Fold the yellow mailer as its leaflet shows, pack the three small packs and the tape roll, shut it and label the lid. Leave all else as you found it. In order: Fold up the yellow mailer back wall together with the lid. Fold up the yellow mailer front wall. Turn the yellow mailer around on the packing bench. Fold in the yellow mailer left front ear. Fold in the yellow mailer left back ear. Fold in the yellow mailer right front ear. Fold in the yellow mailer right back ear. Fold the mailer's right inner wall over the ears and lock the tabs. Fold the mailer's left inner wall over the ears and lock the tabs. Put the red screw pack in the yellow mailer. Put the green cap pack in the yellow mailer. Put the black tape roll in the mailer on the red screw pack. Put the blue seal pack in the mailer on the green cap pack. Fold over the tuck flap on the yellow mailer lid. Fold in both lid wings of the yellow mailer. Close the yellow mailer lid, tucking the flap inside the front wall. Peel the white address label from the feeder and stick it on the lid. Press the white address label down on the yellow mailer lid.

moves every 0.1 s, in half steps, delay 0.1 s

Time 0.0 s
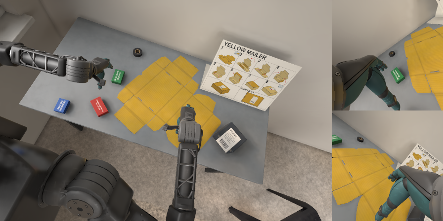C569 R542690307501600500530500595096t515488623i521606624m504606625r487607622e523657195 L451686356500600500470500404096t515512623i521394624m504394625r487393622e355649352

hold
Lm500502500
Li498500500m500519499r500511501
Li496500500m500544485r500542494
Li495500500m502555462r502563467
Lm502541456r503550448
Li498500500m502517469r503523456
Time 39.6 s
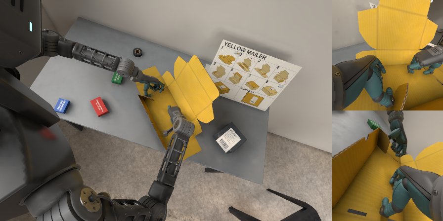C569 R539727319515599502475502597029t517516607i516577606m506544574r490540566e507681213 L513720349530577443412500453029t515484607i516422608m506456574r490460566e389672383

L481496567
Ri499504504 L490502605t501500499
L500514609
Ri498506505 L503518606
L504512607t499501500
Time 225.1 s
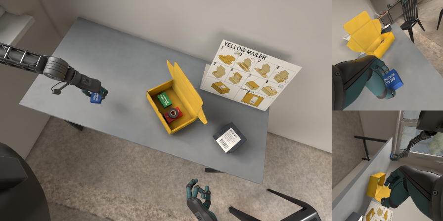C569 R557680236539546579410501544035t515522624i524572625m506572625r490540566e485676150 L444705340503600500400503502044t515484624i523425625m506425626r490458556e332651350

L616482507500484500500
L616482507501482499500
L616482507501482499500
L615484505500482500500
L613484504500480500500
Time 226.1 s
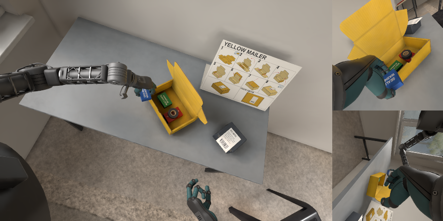C569 R557679236539546579410501544035t515522624i524572625m506572625r490540566e485676150 L505699344503600501405503468044t515484624i523425625m506425626r490458556e396674340

L612524503501470499500
L591542502501474499500
L555566502501484499500
L521572503501492499500
L503560503
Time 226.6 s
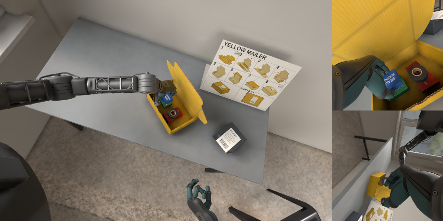C569 R557679236539546579410501544035t515522624i524572625m506572625r490540566e485676150 L527709345502600502414503449044t515484624i523425625m506425626r490458556e414672330

L499536504
hold
hold
hold
hold
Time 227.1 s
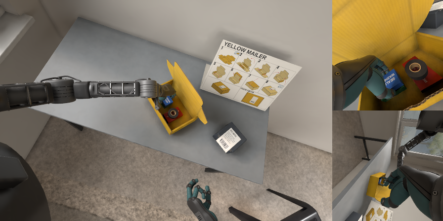C569 R557679236539546580410501544035t515522624i524572625m506572625r490540566e486676150 L527715345503600502414504449044t515484624i523425625m506425626r490458556e414673329

Rt500503500i499499500m500499500 L500504500t500491499i500504500m500505499
Rt501508499i499497500m500497500r500501498 L500506500t500499500i500501500m500501500
Rt500503500i500499500m500499500r500501500 L500502500t500502500i500498500m500498500
Rt500498500r500500501 L499498501t500504500i500496500m500496500
L496486504t500509500i500489500m500488500r500501502
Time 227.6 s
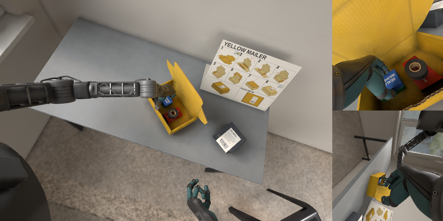C569 R557679236539546580410501544029t516526624i523570625m506570625r490541565e486676150 L527716345503600502414504449048t515487625i524423626m506423626r490458556e414673329

Ri500501500 L493472507t500512500i500488500m500486500r500501505
L495448506t500507500m500491500r500502507
L496434504t500502500r500501506
L499450501r500501505
hold
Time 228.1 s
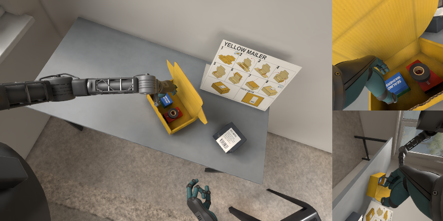C569 R557679236539546580410501544033t515523624i524571625m506571625r490540566e486676150 L526704346503600502414504449071t515496625i524411626m506410626r490460563e414671331

hold
hold
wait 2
R500498500 L501500499
hold
L501500499r500500501
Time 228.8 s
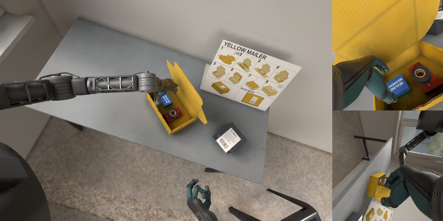C569 R557679236539546580410501544033t515523624i524571625m506571625r490540566e486676150 L526704346503600502414504449070t515496625i524411626m506410626r490460566e414671331

hold
hold
L459488509500506500500e463508526
L420476519500512500500e424518544
L396476527500514500500e404518548
L396478524500514500500
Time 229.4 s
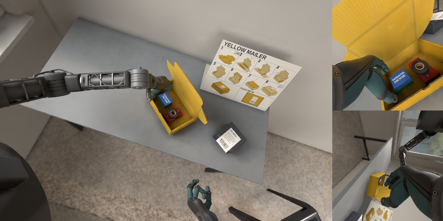C569 R557679236539546580410501544033t515523624i524571625m506571625r490540566e486676150 L513700349504600502411504454070t515496625i524410626m506410626r490460566e401674338

L398482522500514500500
L398484522500514500500
L393486524499516501500
L396486524499516501500
L399486524500514500500
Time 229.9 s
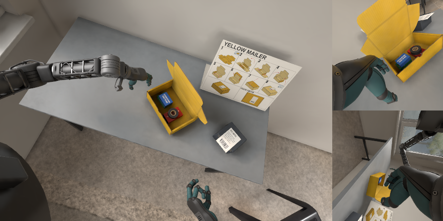C569 R557679236539546580410501544033t515523624i524571625m506571625r490540566e486676150 L486696354504600502406504467070t515496625i524410626m506410626r490460566e375673346

L405486521500514500500
L438492514
hold
hold
L504500498
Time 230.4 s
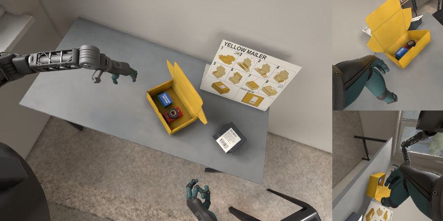C569 R557679236539546580410501544033t515523624i524571625m506571625r490540566e486676150 L474694357504600501404505473070t515496625i524410626m506410626r490460566e361669349

B501500499
B505504490
B514510473
B524516455
B530522442
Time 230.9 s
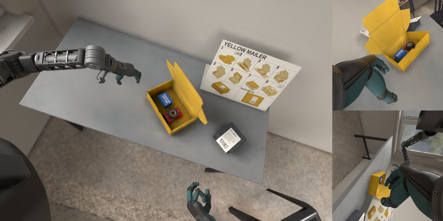C569 R558679230545546577413501550033t515523624i524571625m506571625r490540566e482676151 L483694357504600501402504479070t515496625i524410626m506410626r490460566e371669357

R504498504 B532526436
B530526438
B524523448
B516517464
B507508483
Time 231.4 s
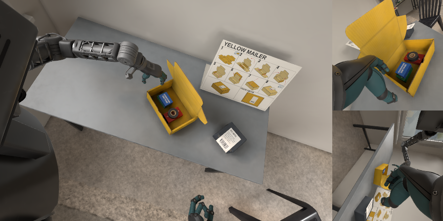C569 R560679219559546566425501566033t515523624i524571625m506571625r490540566e468676155 L511694358504600500400504499070t515496625i524410626m506410626r490460566e400669379

hold
hold
hold
hold
hold
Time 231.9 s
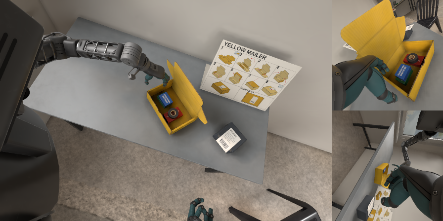C569 R560679218559546566425501566033t515523624i524571625m506571625r490540566e468676155 L512694357504600500400504500070t515496625i524410626m506410626r490460566e401669380

hold
hold
hold
hold
R493486543490520507500 L500506500500522500500t500491500i500510500m500511500
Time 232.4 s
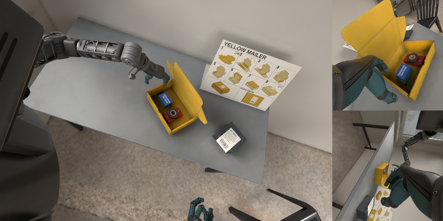C569 R560679218559546566425501566033t515523624i524571625m506571625r490540566e468676155 L512694357504600500400504500070t515496625i524410626m506410626r490460566e401669380

R485470587482540516500 L500512500501546499500t500489500i500511500m500512500
R479460611480548519500 L500514506500558497500t500490500i500511500m500512500
R482458611482548522500 L500514506499558499500t500490500
R484452608484550523500e564484519 L501514501499558499500t500498500i500505500m500505500
R486450607485550525500e585488546 L501516501499558499500t500497500i500504500
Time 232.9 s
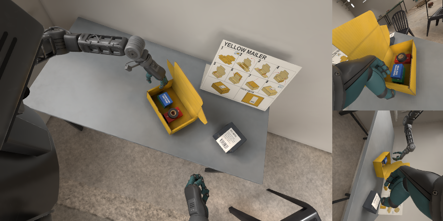C569 R556671241568566530457504590033t515523624i524571625m506571625r490540566e474673155 L512697357504600498411505545043t515482625i524424626m506425626r490460566e402665383

R486450607490550526500e598492574 L500514503500558497500t500499499i500502499m500503499
R489450607493550526500e600494601 L500514503500558497500t500489498i500505499m500506498r500499498
R488450604494548527500e595492624 L501516501499558499500t500497499i500502499m500502499r500500499
R490450602495548528500 L501514501499554499500t500492499i500505500m500503499r500500498
R491452601498550528500 L501508501499534499500t500504501i500498501m500497501r500500501
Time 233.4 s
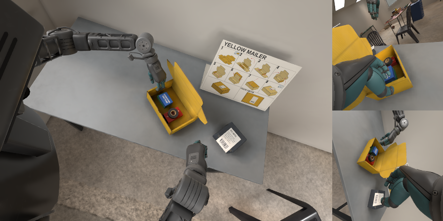C569 R553659267556583496498506600033t515523624i524571625m506571625r490540566e499671182 L512701358504600494444507583031t515476623i524429625m506430624r490460565e411664382

R493454599501550528500 L500502500500514500500m500497501
R491458598503548530500 L497500500
R492460597505548530500
R494466595508548527500e529444601
R497470592511548526500e532428571
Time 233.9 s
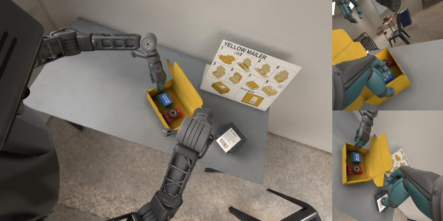C569 R549649292526594480540509591033t515523624i524571625m506571625r490540566e510659216 L512702358503600494450507586037t515480624i524427626m506427625r490460566e413664382

R499476586514550526500e532422554
R499480586515550525500e523426549 L501500499
R499490586518548525500e513438548
R498494585521548522500e505448548
R500504582522548520500e500458541
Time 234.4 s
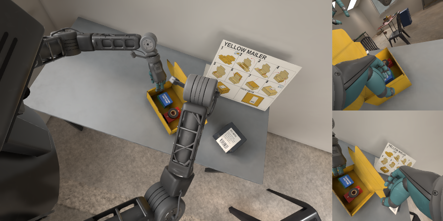C569 R548645315496599488573511567033t515523624i524571625m506571625r490540566e515641229 L512702358503600494449507586037t515480624i524427626m506427625r490460566e413664381

R499508575522546518500e497464535
R500506547515530511500e498478520
hold
hold
hold
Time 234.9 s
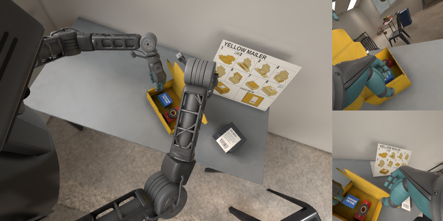C569 R547646326486599500585512551033t515523624i524571625m506571625r490540566e515636235 L512702358503600494449507586037t515480624i524427626m506427625r490460566e413664381

R503522508501500501500t500505500i500496500m500495500e501502496 L501528501t500494500i500506500m500505500
R508544515e503502494 L503556503
R509556514i500496500m500495500e500508494 L501566499i500506500m500505500
R509552508501500499500t500504500i500495500m500496500 L503554497t500496500i500506500m500505500
R509550505503500497500 L500540500t500496500i500506500m500505500
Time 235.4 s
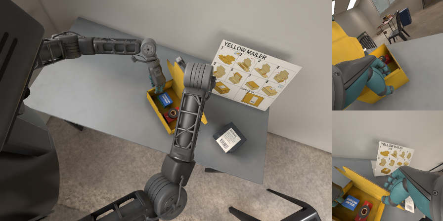C569 R549655329486599500585512551022t515528624i524566625m506565625r490540566e515638233 L512713358503600494450507586024t515473624i524434626m506433625r490460566e413667379

R507548504503500494500i500499500r500500499 L500530503t500496500i500506500m500505500
R506540503505500488500t501513496i499494498m500494497r500500498 L497522503t500496500i500506500m500505500
R503530503511500480500t500503499i500498499m500498499r500500499 L497522503t499496500i500506500m500505500
R500516500520500467500t501510497i499494498m500495498r500500498 L496520504t499495500i500507500m500505500
R497508497525498458500t501514495i499493498m499493498r500500497 Lt500495500i500502499m500505500
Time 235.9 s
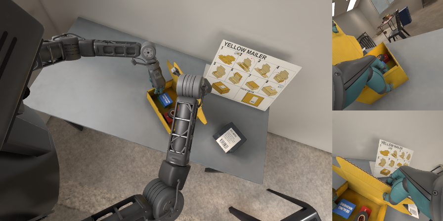C569 R551664330501600509586495551010t516535623i523560624m506560623r490540565e514646227 L513715357506600495450508586010t515467624i524443626m506442625r490459562e413668378

R493506496529498454500t501514495m500494498r500500497 Lt500495500m500505500
R493506496531500452500t501511496m500497499r500500497e486556444 Lt500497500m500501500
R491506495531500452500t499493503i501508503m501508504r500499503 Lt502485495i498511497m499508496r500500503
R490508493531500452500t499492503m500509504r500498504 Lt504470486i496519493m499515491r501500500
R490512493531500452500t499493502r501498505 Lt506460476i494524489m498520487r500499498
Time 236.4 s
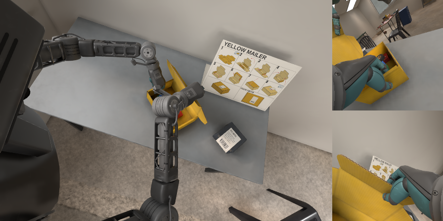C569 R551665329540585533573448545017t515529625i523561625m506560625r490541564e511659213 L513715357506600495450507586004t515463624i524444626m507444625r490459562e413668378

R491514495529500451500 Lt506461477m498519488r500499498
R493514496531500449500t500503500e469546469 Lt506460477i494523489m496519489r500499498
R493516496532500451500t500507499r500498502e468542476 Li493523489r500499498
R496520496532500451500t500508499r500497502e465540484
R497522497531500449500t501508499e469534496
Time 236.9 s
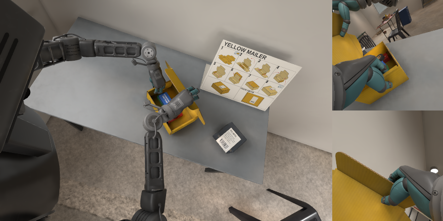C569 R549666328570550551543414527021t514527625i523563625m506563626r490541567e504670206 L513715357505600495450507586003t515463624i524445626m507445625r490456558e413668378

R499522499531500449500t501507499e476524508
R499522499532500451500t501505499e485514522
R500522500532500451500
R501520501529500454500
R501512501520498469500r500498499
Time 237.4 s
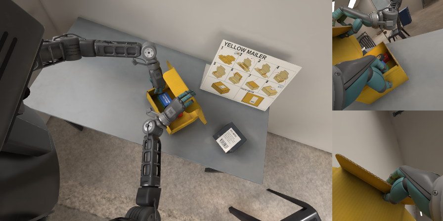C569 R549668328581503558502400503013t515535624i523563625m506563626r490540569e500673211 L513715357505600494450507586003t515463624i524445626m507445625r490455558e413668378

Rt501498500
Rt501497501r500498498
hold
Rt501496501
Rt501496501r500499498
Rt501496501
Rt501496501r500500498
hold
Rr500501499
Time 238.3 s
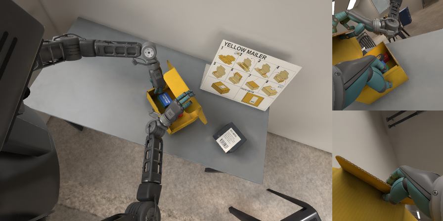C569 R549669328581497559496400500016t515532624i523563625m506563626r490539566e500673213 L513715357504600494450507586003t515463624i524445626m507445625r490456558e413668378

R501502501t500497500
Rt500497500r501500499e485516505
Re468532503
R501502501e458538504 Lr500501499
Rr500499500e455536507
